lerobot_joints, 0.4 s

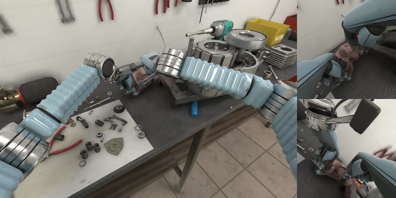R joints 53 60 -42 110 26 -70 49, 644 -207 1004, 18 -19 -97, 98 9 16, 0, tips 17 83 125, 18 95 128, 7 70 80, -10 65 58, -22 62 51. L joints 70 13 -39 61 49 -64 38, 646 -139 930, -34 -28 -90, -91 34 24, 0, tips 17 -82 125, 17 -96 128, 5 -58 81, -8 -51 83, -21 -61 52. Torso joints 391. Head -19 41. Camera 126 -27 1356, 71 -24 -66, -32 -95 0
{"right_j1.pos": 53.1, "right_j2.pos": 59.5, "right_j3.pos": -42.0, "right_j4.pos": 109.7, "right_j5.pos": 26.0, "right_j6.pos": -69.7, "right_j7.pos": 49.1, "right_grip.pos": 0, "right_thumb_x.pos": 17.4, "right_thumb_y.pos": 83.4, "right_thumb_z.pos": 125.0, "right_index_x.pos": 18.0, "right_index_y.pos": 94.6, "right_index_z.pos": 128.0, "right_middle_x.pos": 6.5, "right_middle_y.pos": 69.9, "right_middle_z.pos": 79.6, "right_ring_x.pos": -10.0, "right_ring_y.pos": 65.0, "right_ring_z.pos": 57.7, "right_little_x.pos": -21.8, "right_little_y.pos": 62.2, "right_little_z.pos": 51.2, "left_j1.pos": 69.6, "left_j2.pos": 12.7, "left_j3.pos": -39.5, "left_j4.pos": 61.2, "left_j5.pos": 48.5, "left_j6.pos": -64.2, "left_j7.pos": 38.3, "left_grip.pos": 0, "left_thumb_x.pos": 16.9, "left_thumb_y.pos": -81.9, "left_thumb_z.pos": 125.5, "left_index_x.pos": 17.5, "left_index_y.pos": -96.5, "left_index_z.pos": 127.8, "left_middle_x.pos": 5.4, "left_middle_y.pos": -58.2, "left_middle_z.pos": 81.2, "left_ring_x.pos": -7.8, "left_ring_y.pos": -50.5, "left_ring_z.pos": 82.5, "left_little_x.pos": -20.7, "left_little_y.pos": -61.1, "left_little_z.pos": 52.4, "t1.pos": 391.1, "pan.pos": -18.6, "tilt.pos": 41.3}

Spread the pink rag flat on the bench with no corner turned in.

{"right_j1.pos": 52.7, "right_j2.pos": 59.5, "right_j3.pos": -42.2, "right_j4.pos": 110.8, "right_j5.pos": 26.6, "right_j6.pos": -70.4, "right_j7.pos": 49.2, "right_grip.pos": 0, "right_thumb_x.pos": 18.0, "right_thumb_y.pos": 101.6, "right_thumb_z.pos": 116.6, "right_index_x.pos": 22.7, "right_index_y.pos": 70.4, "right_index_z.pos": 117.7, "right_middle_x.pos": 7.4, "right_middle_y.pos": 69.2, "right_middle_z.pos": 75.6, "right_ring_x.pos": -10.3, "right_ring_y.pos": 65.3, "right_ring_z.pos": 57.5, "right_little_x.pos": -21.1, "right_little_y.pos": 62.2, "right_little_z.pos": 51.0, "left_j1.pos": 69.7, "left_j2.pos": 12.1, "left_j3.pos": -39.8, "left_j4.pos": 60.3, "left_j5.pos": 48.9, "left_j6.pos": -65.5, "left_j7.pos": 38.3, "left_grip.pos": 0, "left_thumb_x.pos": 19.4, "left_thumb_y.pos": -102.3, "left_thumb_z.pos": 116.4, "left_index_x.pos": 22.4, "left_index_y.pos": -73.0, "left_index_z.pos": 118.5, "left_middle_x.pos": 6.5, "left_middle_y.pos": -56.9, "left_middle_z.pos": 76.0, "left_ring_x.pos": -8.0, "left_ring_y.pos": -50.2, "left_ring_z.pos": 73.6, "left_little_x.pos": -20.7, "left_little_y.pos": -60.9, "left_little_z.pos": 52.7, "t1.pos": 391.1, "pan.pos": -18.6, "tilt.pos": 41.3}
